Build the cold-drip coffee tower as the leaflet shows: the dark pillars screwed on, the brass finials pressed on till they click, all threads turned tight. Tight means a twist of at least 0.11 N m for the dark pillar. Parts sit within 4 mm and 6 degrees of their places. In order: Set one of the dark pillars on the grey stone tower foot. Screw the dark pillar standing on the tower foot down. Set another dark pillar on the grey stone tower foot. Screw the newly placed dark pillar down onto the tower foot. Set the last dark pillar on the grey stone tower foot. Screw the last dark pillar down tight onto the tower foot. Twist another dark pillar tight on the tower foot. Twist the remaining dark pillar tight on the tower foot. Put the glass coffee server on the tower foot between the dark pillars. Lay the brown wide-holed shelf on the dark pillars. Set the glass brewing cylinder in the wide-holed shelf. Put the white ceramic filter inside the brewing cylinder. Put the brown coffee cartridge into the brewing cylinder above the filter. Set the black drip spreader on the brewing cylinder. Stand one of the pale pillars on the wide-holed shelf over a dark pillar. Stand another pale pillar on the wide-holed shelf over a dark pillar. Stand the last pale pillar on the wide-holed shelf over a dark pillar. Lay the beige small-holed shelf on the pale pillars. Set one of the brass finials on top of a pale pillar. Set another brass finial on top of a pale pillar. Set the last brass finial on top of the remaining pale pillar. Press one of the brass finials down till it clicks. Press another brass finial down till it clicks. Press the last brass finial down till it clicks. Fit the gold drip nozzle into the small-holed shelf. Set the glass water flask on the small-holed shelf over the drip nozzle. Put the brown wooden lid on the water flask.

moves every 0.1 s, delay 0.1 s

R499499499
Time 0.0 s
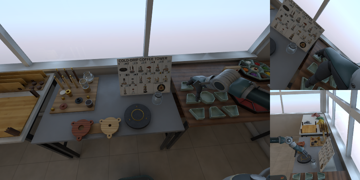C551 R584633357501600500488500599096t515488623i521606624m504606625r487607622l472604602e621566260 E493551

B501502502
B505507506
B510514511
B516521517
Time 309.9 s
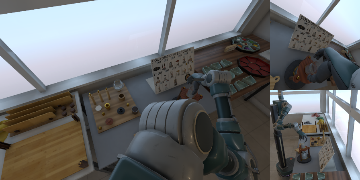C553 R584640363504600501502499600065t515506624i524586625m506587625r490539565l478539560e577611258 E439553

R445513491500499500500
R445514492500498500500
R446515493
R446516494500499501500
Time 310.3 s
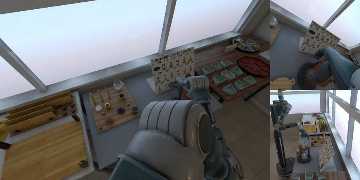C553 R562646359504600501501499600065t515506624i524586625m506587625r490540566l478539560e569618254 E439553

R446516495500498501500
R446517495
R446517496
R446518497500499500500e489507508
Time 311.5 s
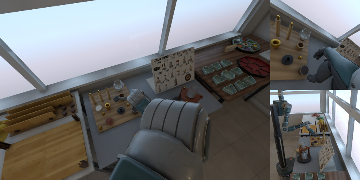C553 R496668356502600501495499600065t515506624i524586625m506587625r490540566l478539560e554629271 E439553

R447518501500498501500e471508524
R448518502e467508522
R448518503500499500500
R448518503500498501500
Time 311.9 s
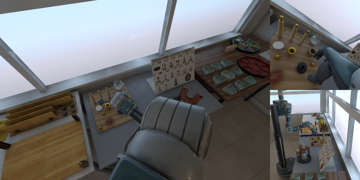C553 R471677357502600501493499600065t515506624i524586625m506587625r490540566l478539560e536634281 E439553

R448517503e463502522
R449518505e464498525
R450518507500499500500e458497521
R451517507e455496515
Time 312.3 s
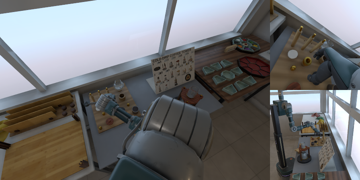C553 R449685360502600501491499600065t515506624i524586625m506587625r490540566l478539560e519635290 E439553

R454516507501499501500e461492521
R466514507501499501500e472491520
R480512506
R491508503
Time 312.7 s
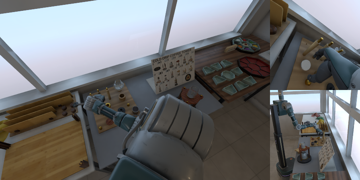C553 R433692364502600501490499599065t515506624i524586625m506587625r490540566l478539560e506632297 E439553

hold
hold
hold
hold
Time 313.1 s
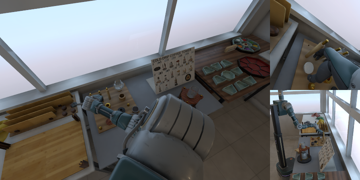C553 R431694364501600501490499599065t515506624i524586625m506587625r490540566l478539560e505631297 E439553

hold
R501500498
R502500498
hold
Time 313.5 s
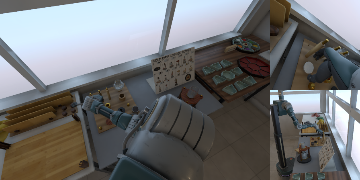C553 R432694364501600501490499599065t515506624i524586625m506587625r490540566l478539560e505631297 E439553

hold
R501499499
hold
hold
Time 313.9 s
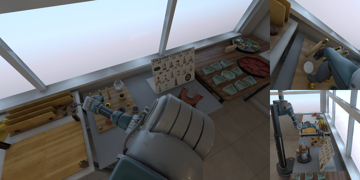C553 R432694364501600501490499599065t515506624i524586625m506587625r490540566l478539560e505631297 E439553

hold
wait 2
R500503498t500504500i500496500m500496500
R499508498t500505500i500495500m500495500
R499514498t500505500i500495500m500495500
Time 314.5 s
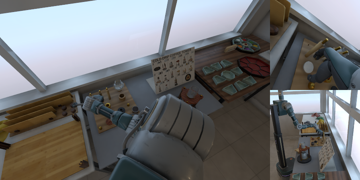C553 R432695364501600501490499599062t515508624i524585625m506585626r490540566l478539560e505631296 E439553

R499516498t500505500i500495500m500495500
R500515498t500504500i500495500m500495500
R501510498t500504500i500495500m500495500
R501505499t500504500i500495500m500495500
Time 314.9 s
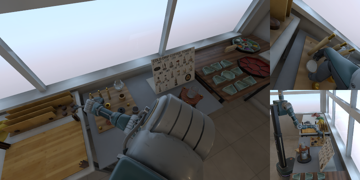C553 R431701364501600501490499599051t515513624i524579625m506580626r490540566l478539560e503631296 E439553

Rt500504500i500495500m500495500
Rt500504500i500495500m500495500
R500499499t500501500i500499500m500499500
Rt501507499i499498500m500498499r500500499l500500499
Rt501513498i499496499m500495498r500500497l501500497
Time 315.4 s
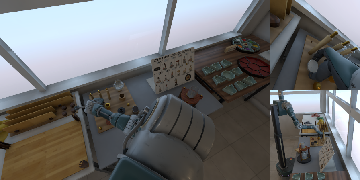C553 R432703364501600501490499599044t515515625i524574626m506574626r490540566l478539560e502631296 E439553

Rt501516498i499494499m500493498
Rt501514498i499493499r500500497
Rt501515498i499491499m500492498r500500497l501500497
hold
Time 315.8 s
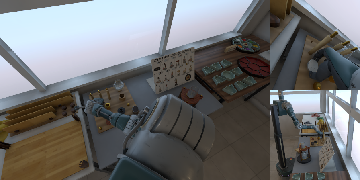C553 R431703364501600501490499599042t515517624i524575625m506574625r490540563l479539557e502631296 E439553

R500498499r500500497
R501490499r500500497l500500498
R502480498
R509468496
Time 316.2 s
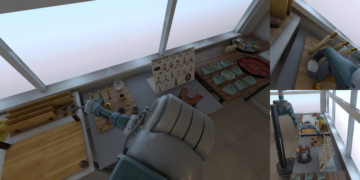C553 R432700364501600501490499599042t515517625i524574626m506574625r491540559l479539554e504631296 E439553

R518459493t500515497i500493498r499501498l500501498
R530457491e536504498
R539462490
R547468490
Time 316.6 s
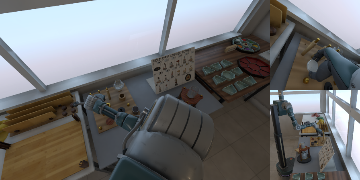C553 R438686361501600502490499599042t515517624i524574625m506574625r490541557l479540552e514633294 E439553

R550472491i499493499r500502499l500501499
R552475492
R553476494
R553478494e549488495
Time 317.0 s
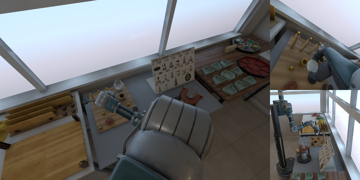C553 R461672357501600501490499599042t515517624i524574625m506574625r490542556l478541551e538632290 E439553

R554479495
R554480496
R554481497
R555481497500500499500
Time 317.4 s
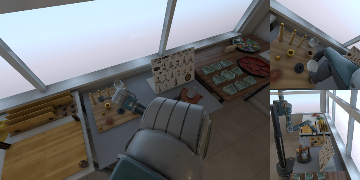C553 R480664356501600501489499599042t515517624i524574625m506574625r490542556l478541551e554627287 E439553

R555482498
R555482499
R555483499e540468481
R555483500
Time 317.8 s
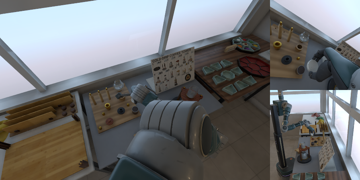C553 R503657355501600501489499599042t515517624i524574625m506574625r490542556l478541551e572617279 E439553

R554483501t502515498r500501500
R554483501e518479469
R554484502e504494463
R554485502e496502464
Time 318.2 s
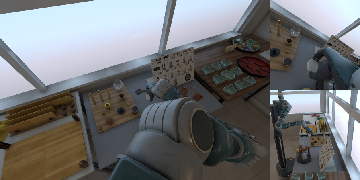C553 R529648356501600501489499599042t515517624i524574625m506574625r490543556l478541551e584604264 E439553

R553486503e495503473
R554486504e503493482
R554486505e510483490
R555487506e505491494
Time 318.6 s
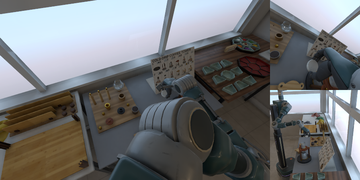C553 R553642357502600501489499599042t516517624i524574625m506574625r490543556l478541551e586601255 E439553

R554488507e494507498
R553489508e490514505
R552490509e497507511
R551494511e499506517
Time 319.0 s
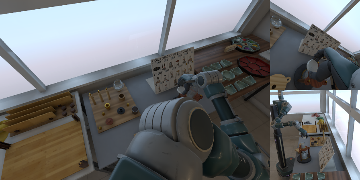C553 R573638360501600501489500599042t516517624i524574625m506574625r490543556l478541551e583603255 E439553

R547498512e502502519
R532505510e502500515
R517510506e501500509
R505507502
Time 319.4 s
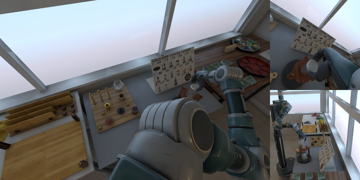C553 R593637365501600500489500599042t516517624i524574625m506574625r490543556l478541551e584604260 E439553

hold
R498500499
hold
hold
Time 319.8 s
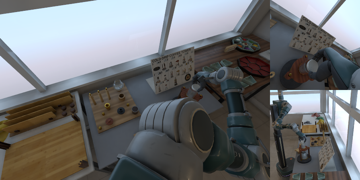C553 R594640365502600500489500599042t516517624i524574625m506574625r490543556l478541551e583604261 E439553

hold
R497499500
hold
R497499500
Rt500515497
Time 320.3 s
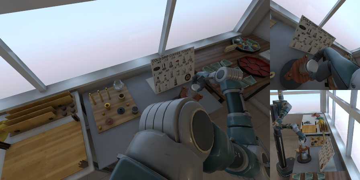C553 R594639366502600500489500599042t516517624i524574625m506574625r490543556l478541551e583604261 E439553

hold
hold
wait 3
R498500500
R498502500
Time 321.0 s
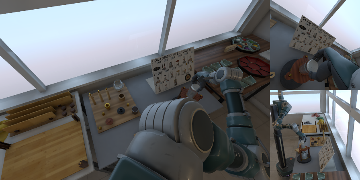C553 R594639366502600500489500599042t515517624i524574625m506574625r490543556l478541551e583605261 E439553

R498503501
R499504501
R499503501
R498503500
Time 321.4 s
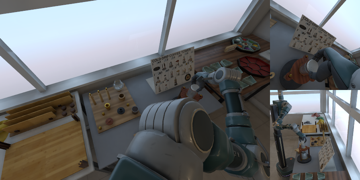C553 R594641366502600500489500599042t515517624i524574625m506574625r490543556l478541551e583605262 E439553

R498503499
R498504499
R499504499
R499503500
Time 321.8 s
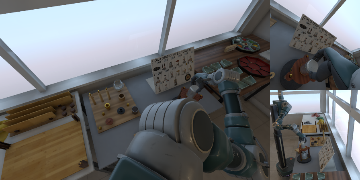C553 R594643366502600500489500599042t515517624i524574625m506574625r490543556l478541551e583606261 E439553

R499499499
hold
hold
hold
